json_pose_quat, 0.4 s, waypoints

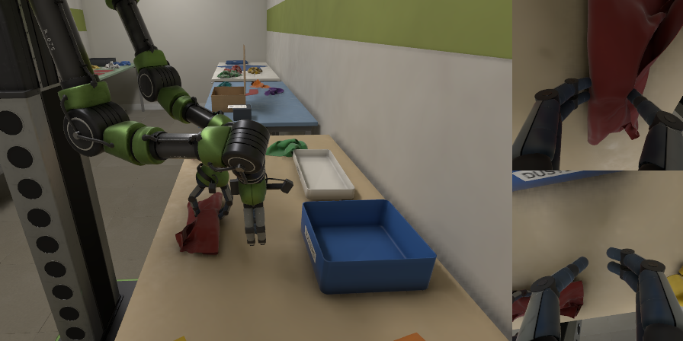R 489 -340 102, 8 -5 -100, -6 -100 5, 26, tips 0 -22 145, 12 21 146, -12 21 147. L 379 -131 35, 0 0 -100, -100 4 0, 50, tips 0 50 145, 12 -17 147, -12 -18 147. Base. Camera 455 -946 524, 5 91 -40, 100 -5 0
{"right": {"position": [0.489, -0.340, 0.102], "rotation": [0.025, 0.998, -0.029, 0.040], "gripper": 0.026, "thumb": [0.000, -0.022, 0.145], "index": [0.012, 0.021, 0.146], "middle": [-0.012, 0.021, 0.147]}, "left": {"position": [0.379, -0.131, 0.035], "rotation": [0.002, -0.694, 0.720, 0.000], "gripper": 0.050, "thumb": [0.000, 0.050, 0.145], "index": [0.012, -0.017, 0.147], "middle": [-0.012, -0.018, 0.147]}, "base": [0.000, 0.000, 0.000]}

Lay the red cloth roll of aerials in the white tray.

{"left": {"position": [0.388, -0.132, 0.064], "rotation": [0.028, -0.694, 0.719, -0.029], "gripper": 0.036, "thumb": [0.000, 0.040, 0.146], "index": [0.012, -0.009, 0.144], "middle": [-0.012, -0.009, 0.144]}}
